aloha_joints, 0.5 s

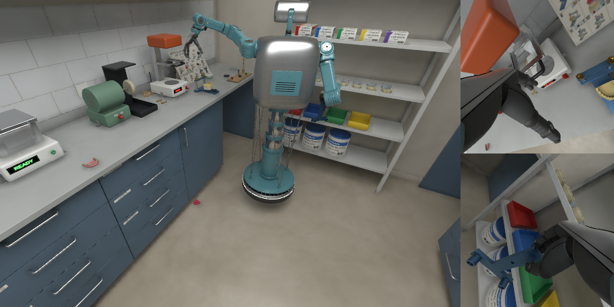R joints -38 10 30 127 45 -48 -46, 265 -396 857, 20 -21 -96, 94 31 13, 24, tips 15 26 124, 24 65 125, 6 66 125. L joints 104 19 65 105 -96 -87 -49, 164 633 1221, -21 -26 -94, -12 -95 29, 96, tips 15 12 123, 23 -106 124, 6 -106 125. Torso joints 386. Base. Camera -1543 214 1580, 81 7 -58, 9 -100 1
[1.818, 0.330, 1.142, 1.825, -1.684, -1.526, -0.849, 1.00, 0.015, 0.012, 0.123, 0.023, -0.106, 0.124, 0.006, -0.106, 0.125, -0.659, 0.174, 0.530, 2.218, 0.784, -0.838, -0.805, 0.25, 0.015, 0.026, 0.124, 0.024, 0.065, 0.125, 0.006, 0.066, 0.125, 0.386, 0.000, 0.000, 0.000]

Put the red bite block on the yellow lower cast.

[1.819, 0.333, 1.143, 1.825, -1.683, -1.526, -0.851, 1.00, 0.015, 0.012, 0.123, 0.023, -0.106, 0.124, 0.006, -0.106, 0.125, -0.661, 0.172, 0.530, 2.222, 0.780, -0.839, -0.804, 0.10, 0.017, 0.055, 0.114, 0.021, 0.050, 0.120, 0.006, 0.051, 0.118, 0.386, 0.009, -0.008, -0.076]
